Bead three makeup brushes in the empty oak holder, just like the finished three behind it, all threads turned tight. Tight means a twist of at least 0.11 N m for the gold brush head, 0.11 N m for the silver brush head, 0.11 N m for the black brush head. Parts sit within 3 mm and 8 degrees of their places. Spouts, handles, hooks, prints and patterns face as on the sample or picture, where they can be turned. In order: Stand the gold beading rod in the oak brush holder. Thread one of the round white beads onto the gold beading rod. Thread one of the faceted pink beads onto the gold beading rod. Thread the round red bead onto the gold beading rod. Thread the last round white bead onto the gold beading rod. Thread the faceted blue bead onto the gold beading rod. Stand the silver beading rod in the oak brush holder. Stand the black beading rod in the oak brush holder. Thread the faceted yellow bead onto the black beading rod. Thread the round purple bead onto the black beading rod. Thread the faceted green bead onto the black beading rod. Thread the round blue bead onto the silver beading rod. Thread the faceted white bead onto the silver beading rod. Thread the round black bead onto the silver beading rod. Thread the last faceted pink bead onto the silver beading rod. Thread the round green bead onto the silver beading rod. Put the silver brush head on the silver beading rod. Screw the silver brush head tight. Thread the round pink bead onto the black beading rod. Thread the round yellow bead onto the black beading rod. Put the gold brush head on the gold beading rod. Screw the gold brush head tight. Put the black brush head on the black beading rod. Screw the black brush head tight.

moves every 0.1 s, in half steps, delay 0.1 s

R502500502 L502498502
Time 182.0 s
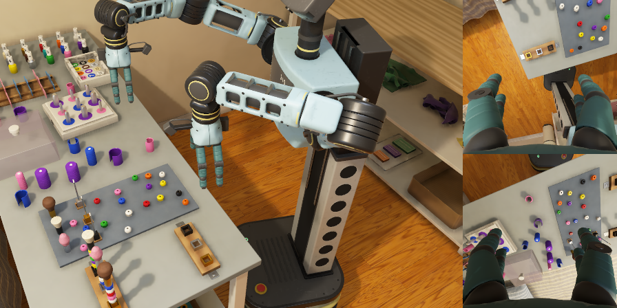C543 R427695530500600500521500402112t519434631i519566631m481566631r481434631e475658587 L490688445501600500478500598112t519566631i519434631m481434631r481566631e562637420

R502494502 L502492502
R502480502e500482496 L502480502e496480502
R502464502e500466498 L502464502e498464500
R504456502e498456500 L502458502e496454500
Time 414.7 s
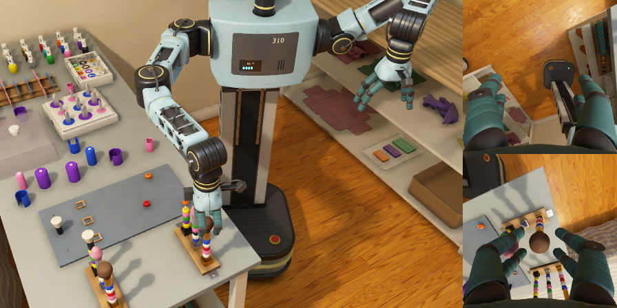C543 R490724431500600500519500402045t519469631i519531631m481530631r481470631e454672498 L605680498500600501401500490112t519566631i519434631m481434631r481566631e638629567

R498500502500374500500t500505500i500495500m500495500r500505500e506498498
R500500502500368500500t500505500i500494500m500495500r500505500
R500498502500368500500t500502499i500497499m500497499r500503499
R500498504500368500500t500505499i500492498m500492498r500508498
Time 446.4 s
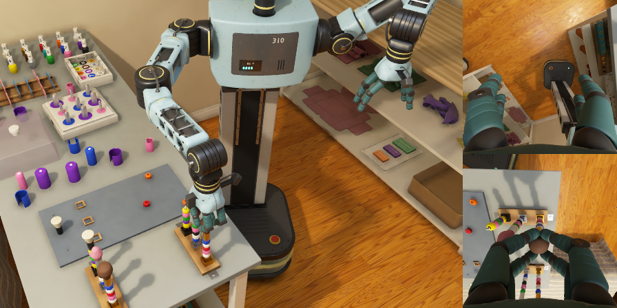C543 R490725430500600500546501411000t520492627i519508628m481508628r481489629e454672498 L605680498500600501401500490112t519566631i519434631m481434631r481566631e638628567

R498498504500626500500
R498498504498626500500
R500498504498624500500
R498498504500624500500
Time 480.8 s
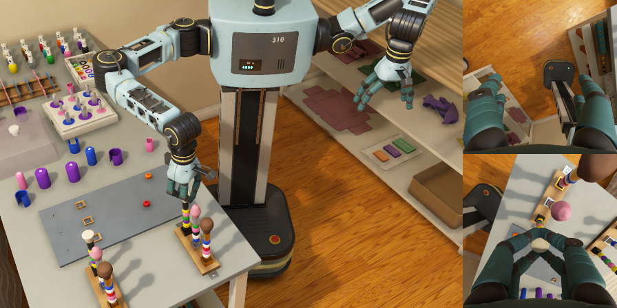C543 R475727455500600501444500417000t519494631i519505632m481506631r481495631e425671513 L604680498500600501401500490112t519566631i519434631m481434631r481566631e638628567

R500498502500626500500e500494502
R500498502498626500500
R500498502498618500500i500486492
R500504502500582500500t499503498i500492495m500493496r500507496
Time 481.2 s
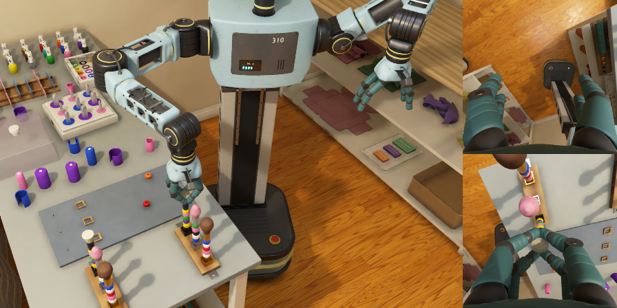C543 R475727455500600501402500480000t519494631i519505632m481506631r481495631e425670513 L604680498500600501401500490112t519566631i519434631m481434631r481566631e638629567

R500510502500542500500t499494500i500504499m500504499r500495499
Rt500488500i500513500m500512500r500487500
Rt500489500i500513500r500487500
hold
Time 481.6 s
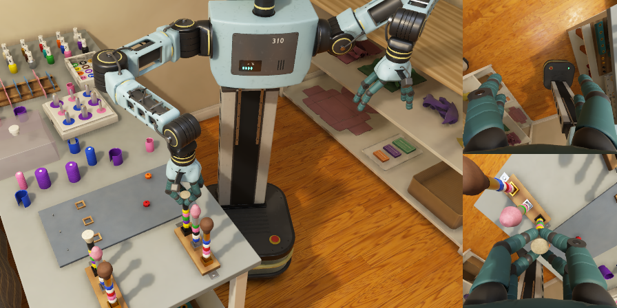C543 R475729455500600500401500517005t518488631i519509631m481510630r481490631e425671513 L604680498500600501401500490112t519566631i519434631m481434631r481566631e638629567

Rm500504500
Ri500502500
Rm500501500
R498492502
R498486502500492500500
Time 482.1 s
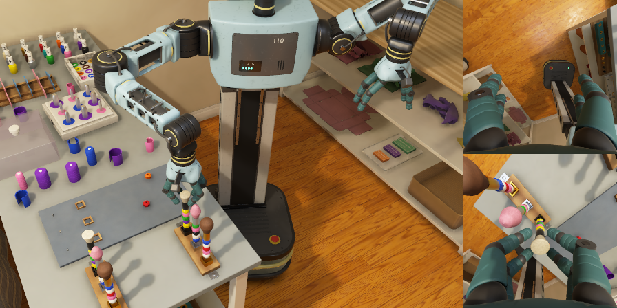C543 R475729455500600500401500517021t519481631i519519631m481519631r481481631e425671513 L604680498500600501401500490112t519566631i519434631m481434631r481566631e638629567

R498486502500456500500
R500492502500416500500
R500498502500386500500e504498496
R500498502500376500500
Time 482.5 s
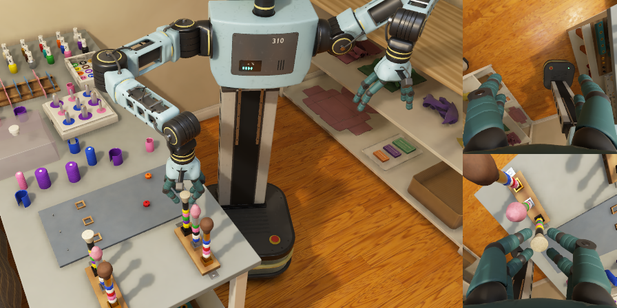C543 R475727455500600500400500494021t519481631i519519631m481519631r481481631e425671513 L604680498500600501401500490112t519566631i519434631m481434631r481566631e638629567

R500498502500374500500
R500500504500374500500
R500500504500374500500e504500496
R500500502500376500500
